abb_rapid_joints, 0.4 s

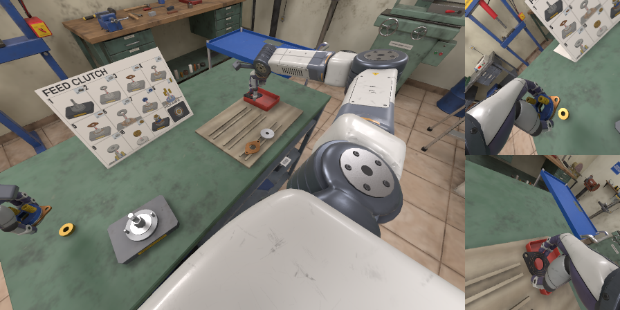R joints 100 86 -112 81 63 -53 55, 507 -674 86, 0 0 -100, 68 -73 -1, 52, tips 15 12 124, 24 79 125, 6 79 125, -10 42 56, -22 42 51. L joints 114 43 -124 115 59 -51 76, 560 153 128, 2 0 -100, -98 18 -2, 51, tips 15 -14 124, 24 -79 125, 7 -80 126, -10 -43 56, -22 -42 51. Torso joints 705. Base. Camera 100 -57 550, 41 -47 -78, -75 -66 0
T_ROB_R: MoveAbsJ [100.2,85.8,-112.1,81.4,62.6,-53.4,55.0], vmax, fine, tool0;
T_ROB_R: g_MoveTo 51.8;
T_ROB_R: Set_thumb [14.8,12.3,124.2];
T_ROB_R: Set_index [23.7,79.3,125.3];
T_ROB_R: Set_middle [6.4,78.8,125.4];
T_ROB_R: Set_ring [-10.4,42.2,56.2];
T_ROB_R: Set_little [-21.8,41.7,51.1];
T_ROB_L: MoveAbsJ [113.7,43.4,-123.8,115.0,58.9,-51.1,75.5], vmax, fine, tool0;
T_ROB_L: g_MoveTo 50.6;
T_ROB_L: Set_thumb [14.8,-14.1,124.3];
T_ROB_L: Set_index [24.1,-79.3,125.4];
T_ROB_L: Set_middle [6.5,-80.0,125.7];
T_ROB_L: Set_ring [-9.8,-43.2,56.1];
T_ROB_L: Set_little [-21.9,-42.2,51.0];
Set_torso [705.1];
Set_base [0.0,0.0,0.0];

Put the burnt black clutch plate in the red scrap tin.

T_ROB_R: MoveAbsJ [100.0,83.8,-114.4,68.2,69.5,-47.8,46.8], vmax, fine, tool0;
T_ROB_R: g_MoveTo 37.2;
T_ROB_R: Set_thumb [15.9,27.9,122.3];
T_ROB_R: Set_index [22.8,71.6,124.4];
T_ROB_R: Set_middle [6.3,71.1,123.0];
T_ROB_R: Set_ring [-10.1,42.1,56.3];
T_ROB_R: Set_little [-21.1,40.8,51.7];
T_ROB_L: MoveAbsJ [114.1,43.5,-123.9,115.2,59.2,-51.2,75.4], vmax, fine, tool0;
T_ROB_L: g_MoveTo 35.5;
T_ROB_L: Set_thumb [17.6,-43.1,117.3];
T_ROB_L: Set_index [22.6,-63.9,122.9];
T_ROB_L: Set_middle [6.5,-66.0,122.4];
T_ROB_L: Set_ring [-9.9,-43.4,56.0];
T_ROB_L: Set_little [-21.6,-42.2,50.9];
Set_torso [704.1];
Set_base [0.0,0.1,0.0];
